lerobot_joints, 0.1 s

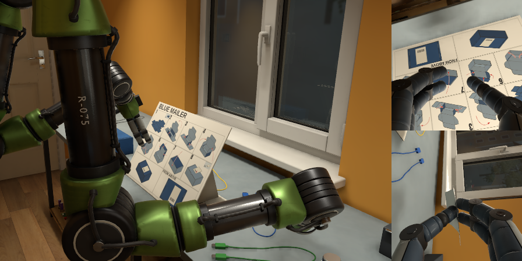R joints 24 -5 105 42 -83 -65, 559 -214 182, 73 68 -9, 8 4 100, 0, tips 0 -6 144, 12 7 146, -12 7 146. L joints -9 -23 143 -43 -86 -103, 398 257 207, 42 0 -91, 31 94 14, 28, tips 0 23 145, 12 -22 147, -12 -22 146. Torso joints 633. Base. Camera -68 -687 533, 55 79 -28, 82 -57 2
{"right_j1.pos": 24.0, "right_j2.pos": -4.5, "right_j3.pos": 104.8, "right_j4.pos": 41.6, "right_j5.pos": -82.6, "right_j6.pos": -65.3, "right_grip.pos": 0, "right_thumb_x.pos": 0.0, "right_thumb_y.pos": -6.2, "right_thumb_z.pos": 144.4, "right_index_x.pos": 11.5, "right_index_y.pos": 6.8, "right_index_z.pos": 145.9, "right_middle_x.pos": -11.5, "right_middle_y.pos": 6.8, "right_middle_z.pos": 146.0, "left_j1.pos": -8.6, "left_j2.pos": -23.3, "left_j3.pos": 142.6, "left_j4.pos": -42.8, "left_j5.pos": -85.7, "left_j6.pos": -102.6, "left_grip.pos": 22, "left_thumb_x.pos": 0.0, "left_thumb_y.pos": 23.2, "left_thumb_z.pos": 145.5, "left_index_x.pos": 11.5, "left_index_y.pos": -22.3, "left_index_z.pos": 146.7, "left_middle_x.pos": -11.5, "left_middle_y.pos": -22.1, "left_middle_z.pos": 146.5, "t1.pos": 633.1, "forward.pos": 0.0, "left.pos": 0.0, "turn_left.pos": 0.0}

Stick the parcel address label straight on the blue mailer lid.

{"right_j1.pos": 21.4, "right_j2.pos": -10.6, "right_j3.pos": 111.5, "right_j4.pos": 43.3, "right_j5.pos": -86.3, "right_j6.pos": -68.3, "right_grip.pos": 0, "right_thumb_x.pos": 0.0, "right_thumb_y.pos": 1.5, "right_thumb_z.pos": 141.0, "right_index_x.pos": 11.5, "right_index_y.pos": -0.2, "right_index_z.pos": 142.9, "right_middle_x.pos": -11.5, "right_middle_y.pos": -1.2, "right_middle_z.pos": 142.7, "left_j1.pos": -8.6, "left_j2.pos": -23.3, "left_j3.pos": 142.6, "left_j4.pos": -42.7, "left_j5.pos": -85.7, "left_j6.pos": -102.6, "left_grip.pos": 23, "left_thumb_x.pos": 0.0, "left_thumb_y.pos": 23.5, "left_thumb_z.pos": 145.5, "left_index_x.pos": 11.5, "left_index_y.pos": -22.7, "left_index_z.pos": 146.8, "left_middle_x.pos": -11.5, "left_middle_y.pos": -22.5, "left_middle_z.pos": 146.6, "t1.pos": 633.1, "forward.pos": 0.0, "left.pos": -0.1, "turn_left.pos": 0.0}
